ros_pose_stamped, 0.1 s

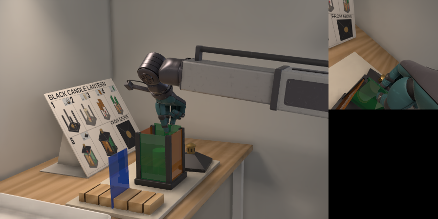R 772 -18 944, 1 -4 -100, 18 -98 4, 0, tips 15 42 121, 23 53 121, 6 53 122, -8 29 64, -17 31 56. Camera 39 1018 1256, 57 -80 -20, -81 -58 -2
pose: {position: {x: 0.7717, y: -0.0177, z: 0.9438}, orientation: {x: 0.996, y: 0.090, z: 0.003, w: 0.021}}
gripper: {position: 0.0000}
thumb: {thumb_x: 0.0146, thumb_y: 0.0417, thumb_z: 0.1210}
index: {index_x: 0.0227, index_y: 0.0533, index_z: 0.1206}
middle: {middle_x: 0.0060, middle_y: 0.0532, middle_z: 0.1224}
ring: {ring_x: -0.0081, ring_y: 0.0291, ring_z: 0.0643}
little: {little_x: -0.0169, little_y: 0.0311, little_z: 0.0563}

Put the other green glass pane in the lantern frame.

pose: {position: {x: 0.7711, y: -0.0178, z: 0.9366}, orientation: {x: 0.996, y: 0.090, z: 0.003, w: 0.021}}
gripper: {position: 0.0001}
thumb: {thumb_x: 0.0210, thumb_y: 0.0787, thumb_z: 0.0960}
index: {index_x: 0.0186, index_y: 0.0338, index_z: 0.1116}
middle: {middle_x: 0.0045, middle_y: 0.0330, middle_z: 0.1094}
ring: {ring_x: -0.0086, ring_y: 0.0294, ring_z: 0.0631}
little: {little_x: -0.0168, little_y: 0.0313, little_z: 0.0570}
